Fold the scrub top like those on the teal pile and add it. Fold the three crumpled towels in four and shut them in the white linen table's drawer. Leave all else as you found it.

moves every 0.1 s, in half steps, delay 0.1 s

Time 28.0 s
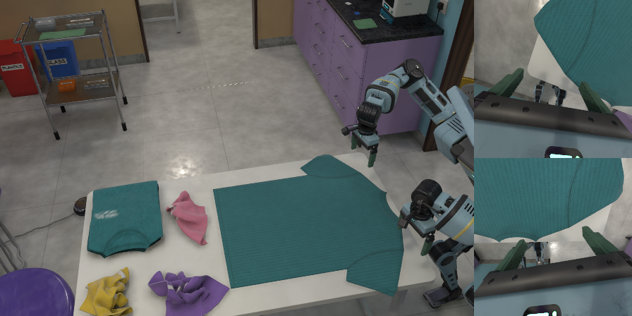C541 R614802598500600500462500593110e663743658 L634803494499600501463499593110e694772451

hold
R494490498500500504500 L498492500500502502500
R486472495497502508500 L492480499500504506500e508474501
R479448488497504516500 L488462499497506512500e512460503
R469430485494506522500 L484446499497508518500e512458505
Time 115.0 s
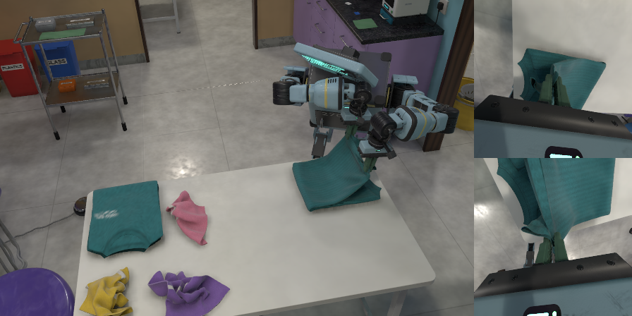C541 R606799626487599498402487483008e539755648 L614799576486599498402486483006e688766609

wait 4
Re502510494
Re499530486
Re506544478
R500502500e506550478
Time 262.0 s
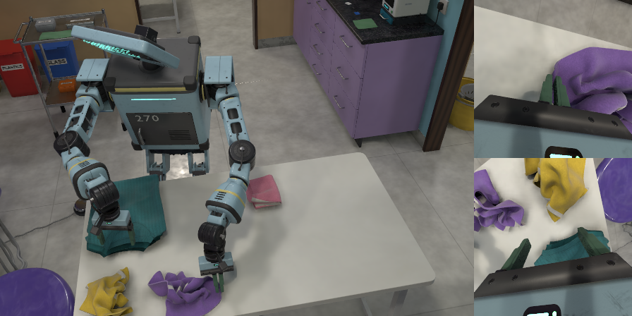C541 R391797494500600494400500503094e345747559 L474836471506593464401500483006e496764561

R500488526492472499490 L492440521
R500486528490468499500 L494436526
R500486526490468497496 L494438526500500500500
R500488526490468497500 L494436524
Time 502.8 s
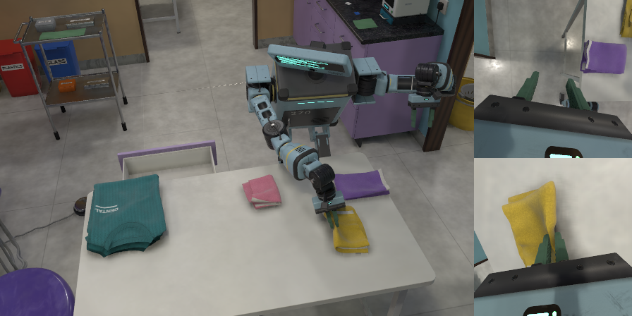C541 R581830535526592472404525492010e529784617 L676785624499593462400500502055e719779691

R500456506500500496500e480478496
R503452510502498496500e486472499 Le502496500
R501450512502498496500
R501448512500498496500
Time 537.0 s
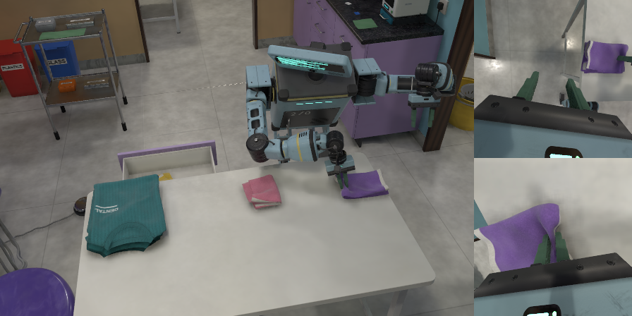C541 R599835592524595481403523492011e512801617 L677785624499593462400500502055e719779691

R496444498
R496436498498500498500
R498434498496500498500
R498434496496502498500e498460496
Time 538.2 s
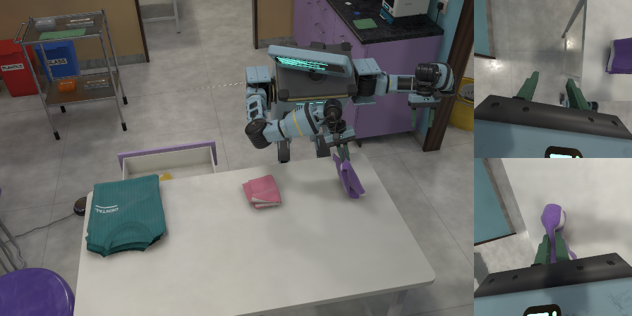C541 R595796590527592473404526490011e512781615 L677785624499593462400500502055e719779691

R474442494496500500500e482462505
R474440494496500500500
R477442492e481456507
R481454492498500498500e481456509
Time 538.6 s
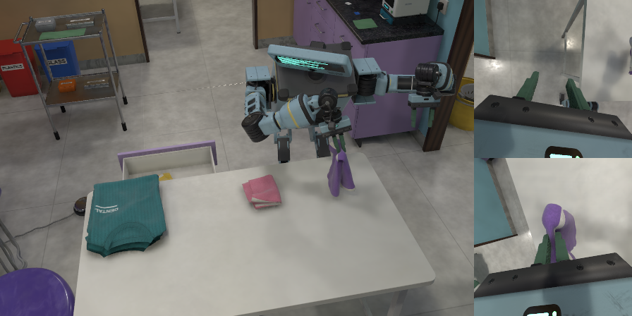C541 R590783588528591470404525489011e509773616 L676785624499593462400500502055e719779691

R486468495e485468507
R492482499498498500500
R496494500
hold
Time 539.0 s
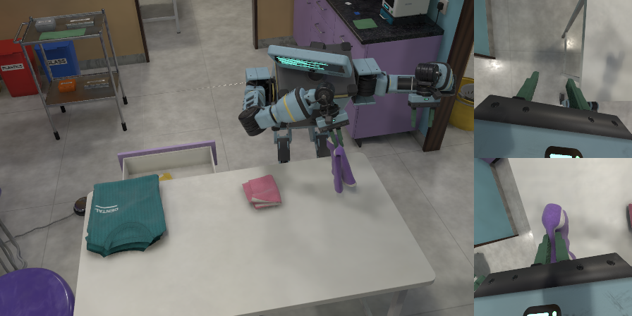C541 R587778587528591469404526488011e506766618 L676785624499593462400500502055e719779691

hold
hold
hold
hold
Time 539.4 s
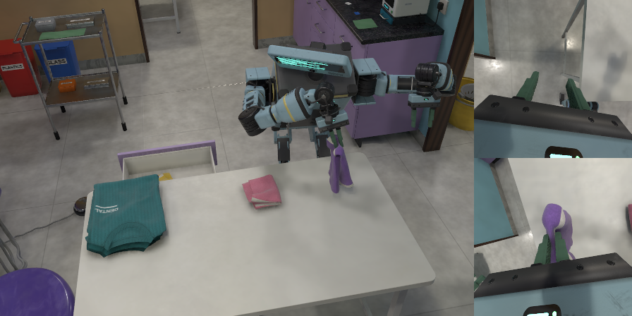C541 R587778587528591469404526489011e506766618 L676785624499593462400500502055e719779691

hold
hold
hold
hold
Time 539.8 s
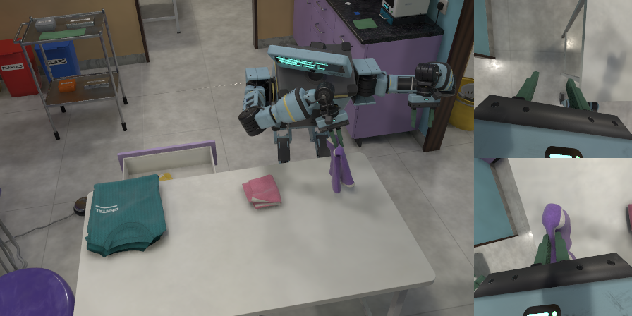C541 R587778587528591469404526489011e506767618 L676785624499593462400500502055e719779691

hold
hold
hold
hold
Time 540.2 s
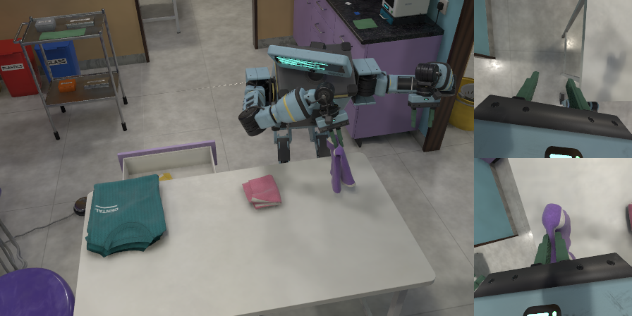C541 R587778587528591469404526489011e506767618 L677785624499593462400500502055e719779691

hold
hold
hold
hold
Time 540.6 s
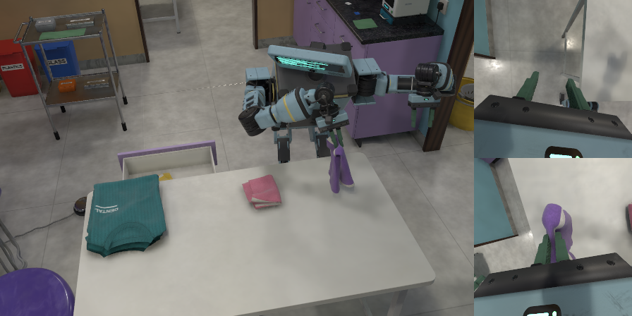C541 R587778587528591469404526488011e506767618 L676785624499593462400500502055e719779691

hold
hold
hold
hold
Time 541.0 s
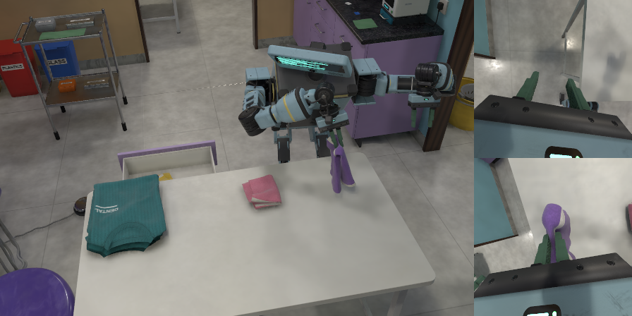C541 R587778587528591469404526488011e506767618 L676785624499593462400500502055e719779691

hold
hold
hold
hold
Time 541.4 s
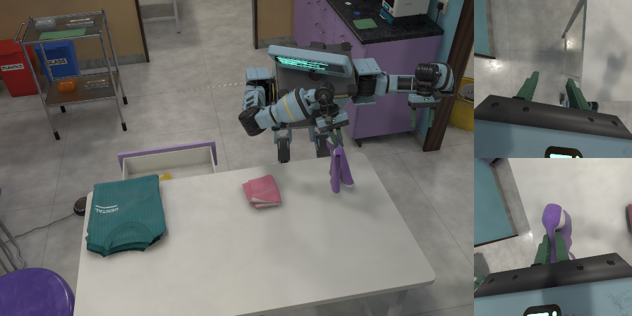C541 R587778587528591469404526489011e506767618 L676785624499593462400500502055e719779691

hold
hold
R486498497
R468496493
R447496488
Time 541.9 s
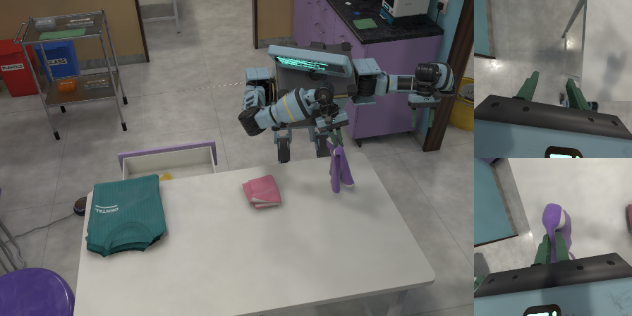C541 R586777587528591469404525489011e505767618 L677785624499593462400500502055e719779691

R433496485
R427494482500498498500
R427494482
R427494484500498500500
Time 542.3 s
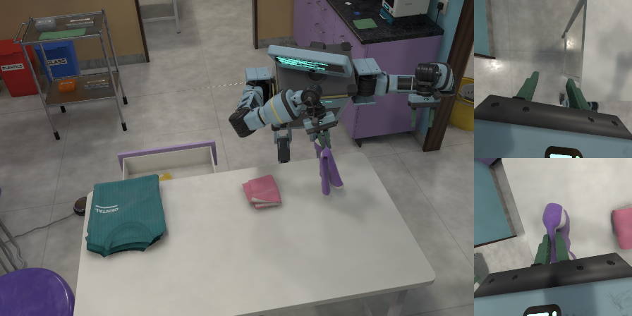C541 R573776584529591469404526488011e495769619 L676785624499593462400500502055e719779691

R425496484
R427494482498498500500e446504520
R427494482
R427494484500498500500
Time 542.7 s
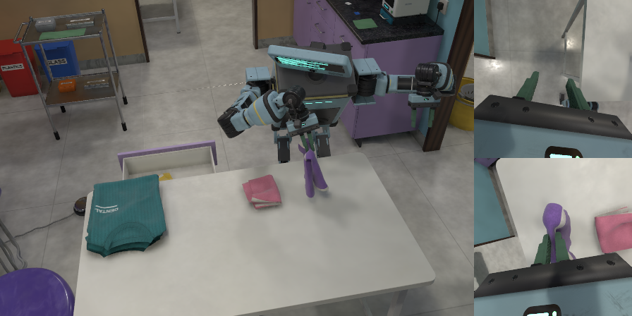C541 R559776580529591469404526487011e484771621 L677785624499593462400500502055e719779691

R427496484
R427494482500498500500
R427494482
R427494482498498500500
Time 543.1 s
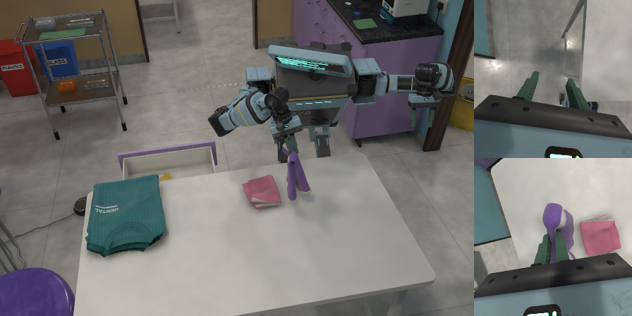C541 R542774575529590469405526486011e474772625 L677785624499593462400500502055e719779691

R427494484
R427494484
R427496486500498500500e466496521
R430498500e457488535
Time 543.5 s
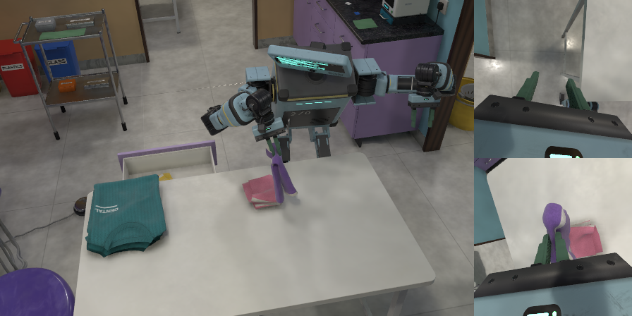C541 R526773572530590468405526485011e467773629 L676785624499593462400500502055e719779691

R432498517e451492540
R433500531502498500500e453502540
R435502537e455510540
R435504537e456508543
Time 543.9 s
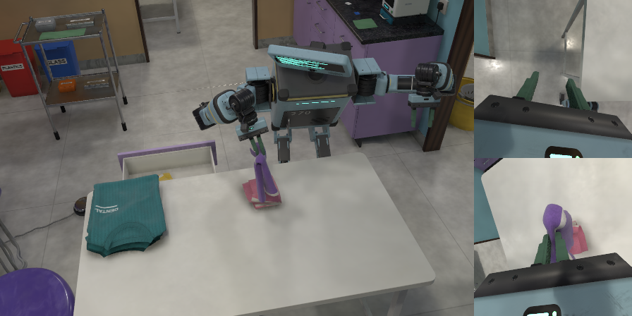C541 R512773574530590469405526484011e457772637 L676785624499593462400500502055e719779691

R435502537502500498500
R435502539504500498500
R439502537504498498500
R462502521
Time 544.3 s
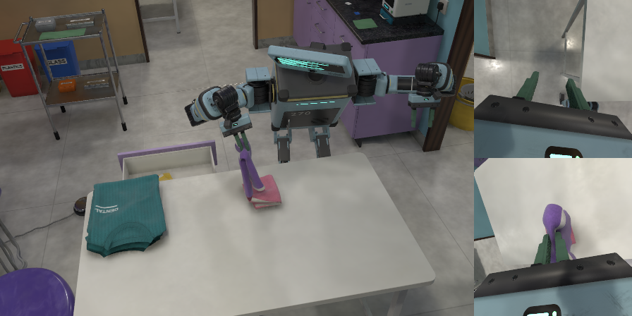C541 R499773580531590470405527484011e448774646 L677785624499593462400500502055e719780690

R487500507
hold
hold
hold
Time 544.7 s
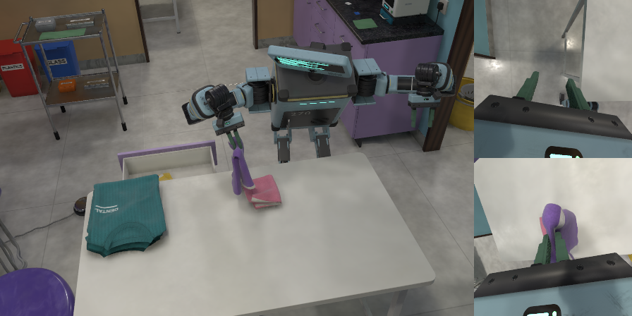C541 R492774584531591472405527484011e445775649 L677785624499593462400500502055e719780690

hold
hold
hold
R473500516
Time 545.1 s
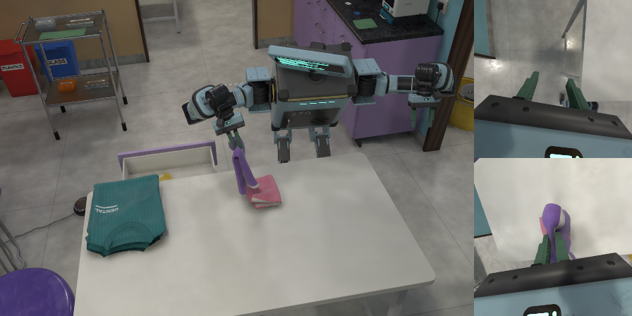C541 R492774584531591472405527484011e445775649 L676785624499593462400500502055e719780690

R445502532
R432502541502498498500
R435502539
R435502537502500498500
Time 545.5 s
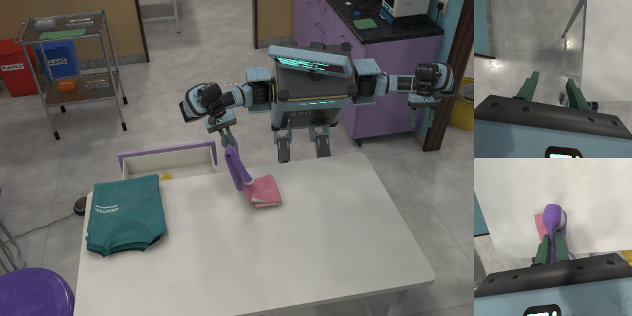C541 R485774588531591472405527484011e441777655 L676785624499593462400500502055e719780690

R435502537502500498500
R433502539504498498500
R433502539
R435504537
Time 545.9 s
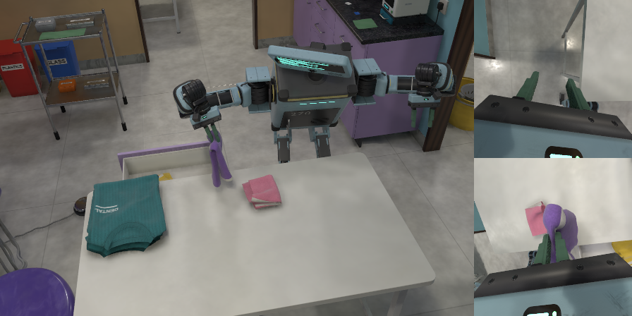C541 R471774596532591474406529484011e436778665 L676785624499593462400500502055e719780690

R439504539502500500500
R446506548504500500500
R457510557504498498500
R465514565506498498500
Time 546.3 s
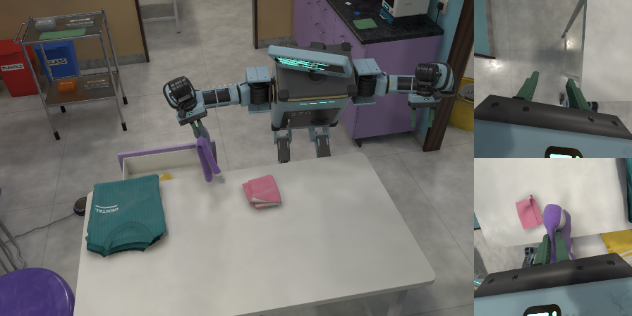C541 R455775605532591476406529484011e432779674 L676785624499593462400500502055e719780690

R468516568506498500500
R473514562504498500500
R475512558504498498500
R475512558506498498500
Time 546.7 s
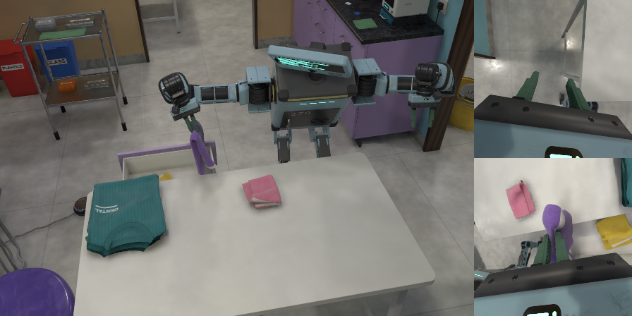C541 R448779619532592479406529484011e429780688 L676785624499593462400500502055e719780690

R473514564506498498500e499492564
R470516568506498498500e502486574
R468514570506498498500e508478581
R473522564506498500500e513470581
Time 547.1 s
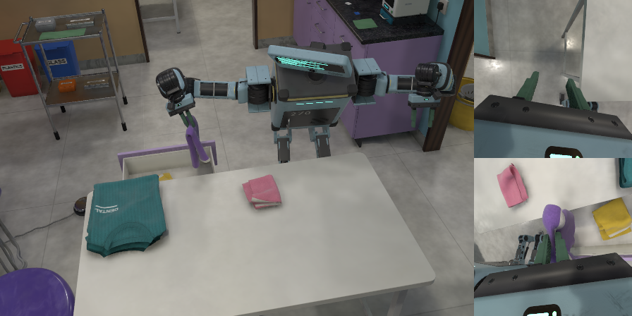C541 R442782632533593483406531484011e428778702 L676785624499593462400500502055e719779691

R482536553506498500500e519464582
R491550541506498498500e522462572
R497562534506498498500e521466558
R500560526506498498500e517480541
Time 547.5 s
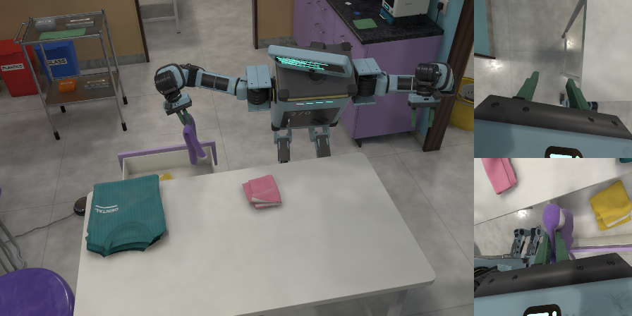C541 R438789644534593488406532484011e432771719 L677785624499593462400500502055e719779691

R500548520504498498500e510494527
R499530512
R500512504
hold
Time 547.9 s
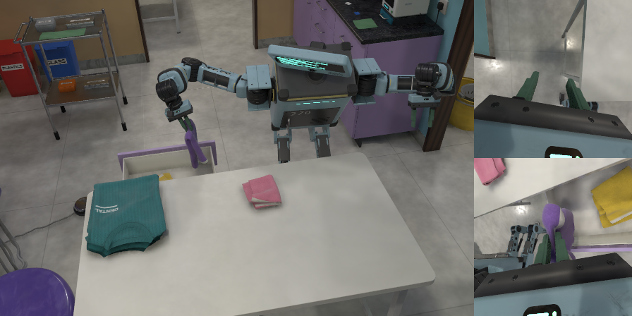C541 R438799648534594491407533484011e434768726 L676785624499593462400500502055e719779691

hold
hold
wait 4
R500508498
R498518498
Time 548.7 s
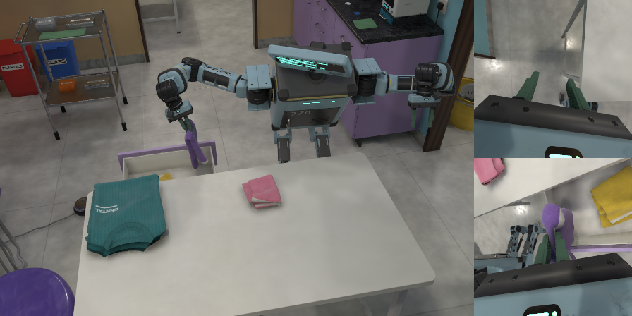C541 R438800648534594491407533484011e434768726 L676785624499593462400500502055e719779691

R498530496
R496538496
R496540494
R496540494
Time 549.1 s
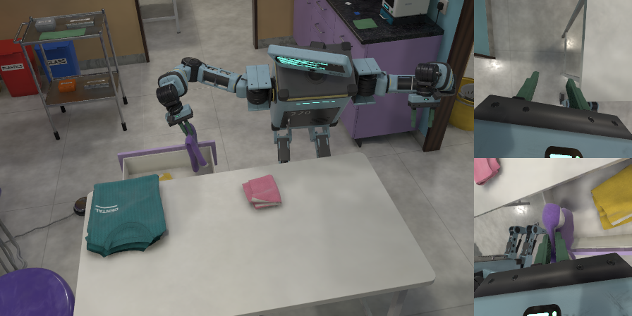C541 R437806647534593491407533484011e434769726 L676785624499593462400500502055e719779691

R502540496
R510538497
R518534497
R524532498500500498500
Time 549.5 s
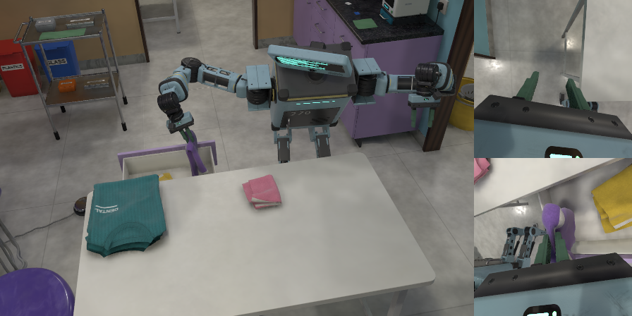C541 R438815646534593491407533484011e434769727 L676785624499593462400500502055e719779691

R526532498
R526534498
R522536500500498496500
R516536499501500492500e496512494
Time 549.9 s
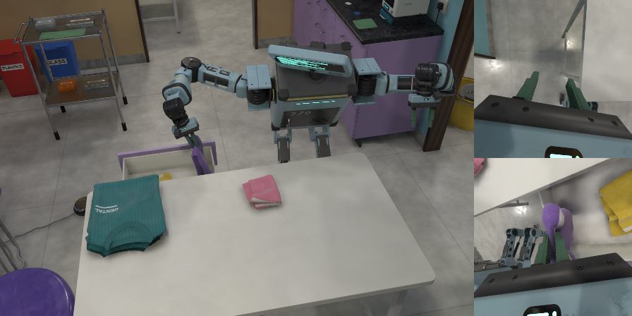C541 R443822646535593491407533484011e434769727 L676785624499593462400500502055e719779691

R512530499
R508520499500500496500
R504510500
hold
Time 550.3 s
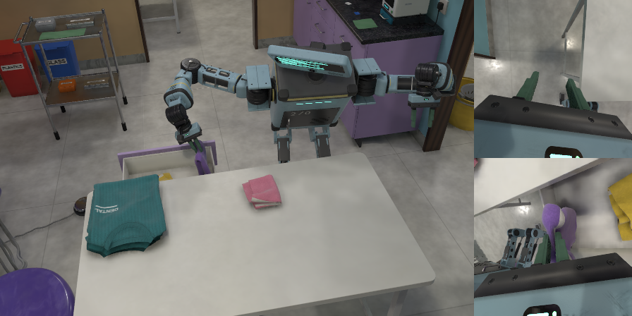C541 R446828646538592492408537485011e434771727 L676785624499593462400500502055e719779691

hold
hold
hold
hold
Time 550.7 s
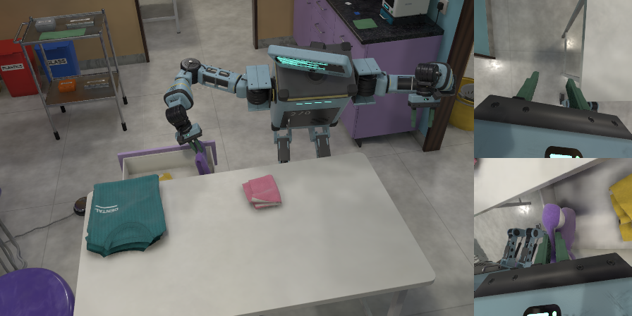C541 R446829646539592492408537485011e434771727 L676785624499593462400500502055e719779691

hold
hold
hold
hold
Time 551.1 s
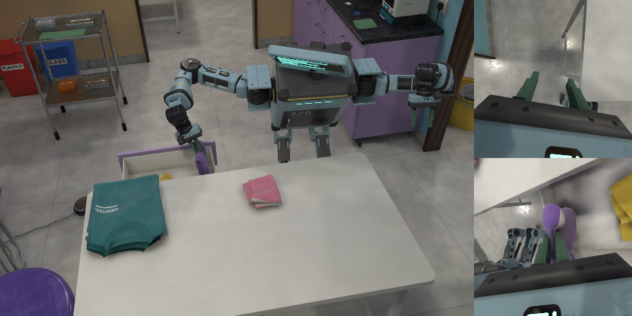C541 R446829646539592492408537485011e434771727 L676785624499593462400500502055e719779691

hold
hold
hold
hold
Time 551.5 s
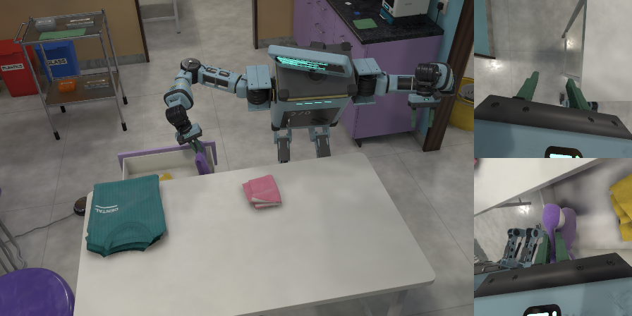C541 R446829646539592492408537485011e434771727 L676785624499593462400500502055e719779691

R496506498500500498500
R488514497500500496500
R482524497502500494500
R478530496
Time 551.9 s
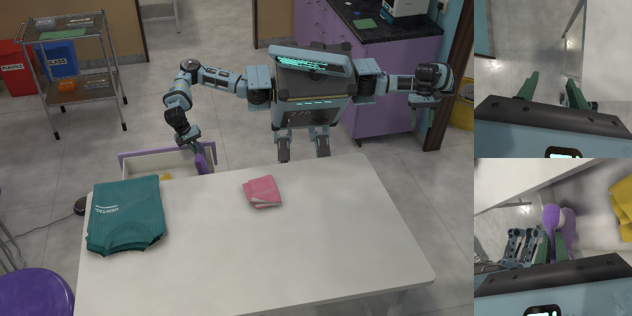C541 R445831645540591492409539485011e434771726 L677785624499593462400500502055e719779691

R476532494500500496500
R474532496500500494500
R472530496500500494500
R472528496500500496500
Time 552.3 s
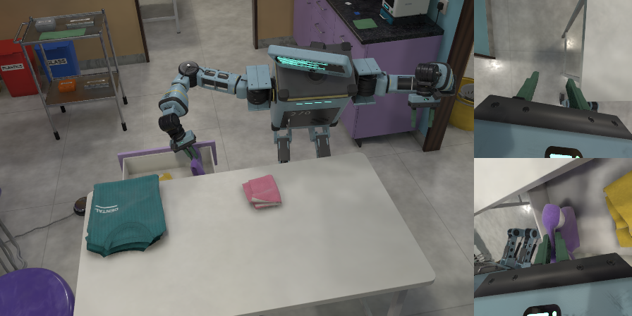C541 R439838644544590493411542485011e432773722 L677785624499593462400500502055e719779691

R472526496500500496500
R470526496500500496500
R470528494500500496500
R472526494500500496500
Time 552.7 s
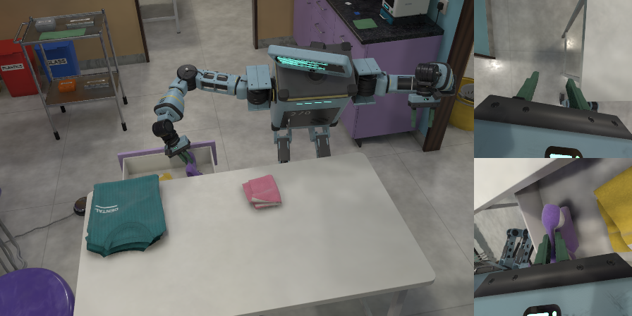C541 R434843643546588493412545485011e431775718 L677785624499593462400500502055e719779691

R476520496
R482514499502500498500
R492508499
hold
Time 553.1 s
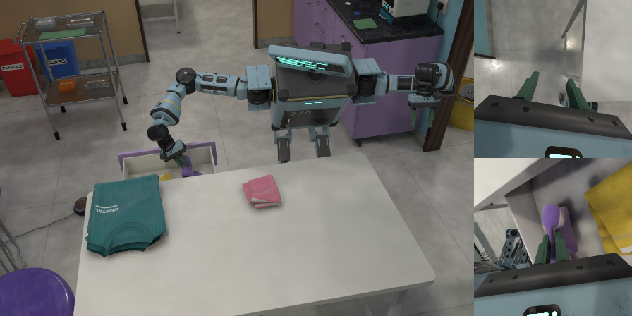C541 R429847642548588494413547485011e430776714 L676785624499593462400500502055e719779691

hold
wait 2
R494506500
R486512497500500498500
R480518496
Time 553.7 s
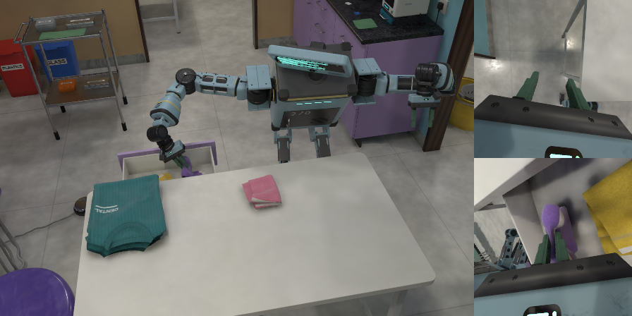C541 R428848642548588494413547486011e430777713 L677785624499593462400500502055e719779691

R474522496500500498500
R472526496500500498500
R472526494500500496500
R472524496
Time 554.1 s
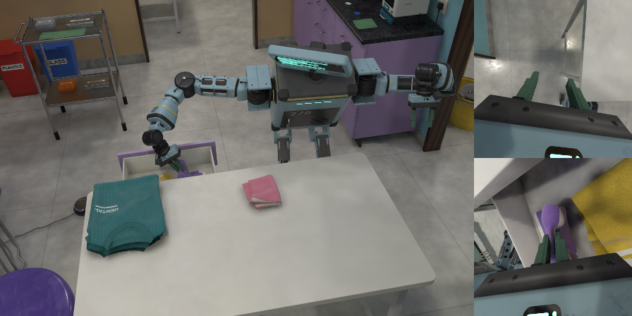C541 R422853640550587494414548486011e429779709 L676785624499593462400500502055e719779691

R472524496500500498500
R472526496
R472528494
R474528494
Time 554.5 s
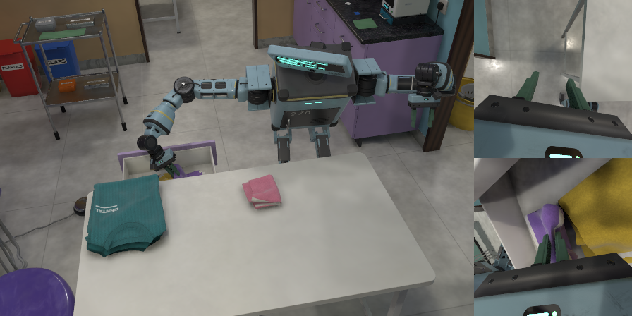C541 R416859639551586494415550486011e428781702 L676785624499593462400500502055e719779691

R474528496
R474528496
R474528494
R480524494
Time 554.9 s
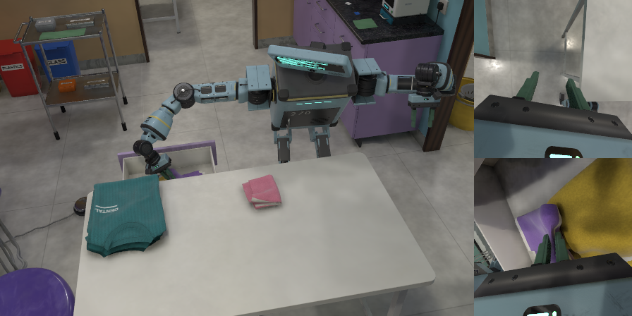C541 R411865638551586494415550486011e428785695 L676785624499593462400500502055e719779691

R486516497
R492508499
hold
hold
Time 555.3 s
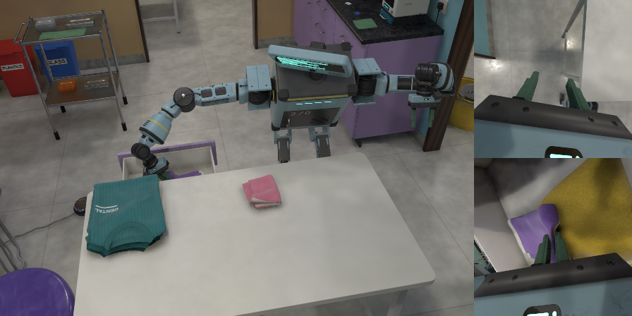C541 R408868637551586494414550486011e429787690 L677785624499593462400500502055e719779691

hold
R496502500
R490506499
R488510499
R490510497
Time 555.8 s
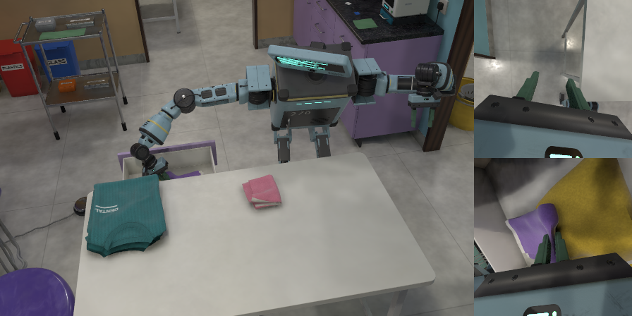C541 R407869637551586494414550486011e429788689 L677785624499593462400500502055e719779691

R494506500
hold
hold
hold
R498500500500498500506
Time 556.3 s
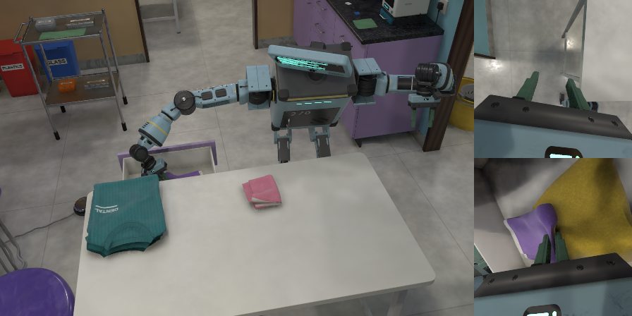C541 R406870637551586494415550486011e429789687 L677785624499593462400500502055e719779691

R498500500500498500515
R498500500500500500503
R498500500500500500496
R498500500
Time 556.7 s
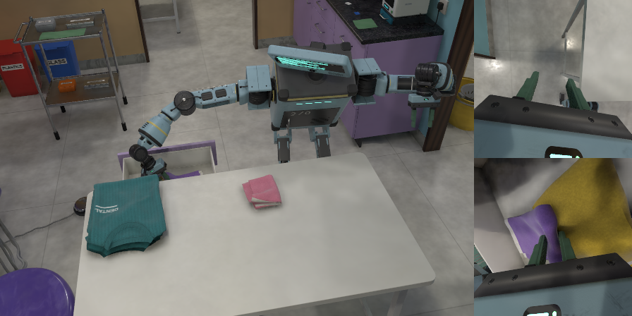C541 R405870637551586494415550485018e429789687 L676785624499593462400500502055e719779691

R498500500500500500511
R498500500
R498500500
R498500500
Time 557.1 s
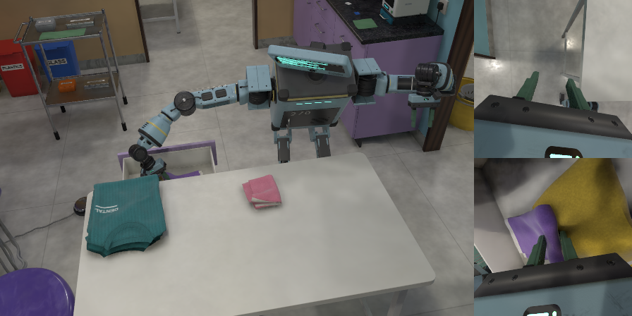C541 R405870637551586494415550485029e429789686 L676785624499593462400500502055e719779691

hold
hold
R488490497
R476480496500500500504
R468468493500500502500
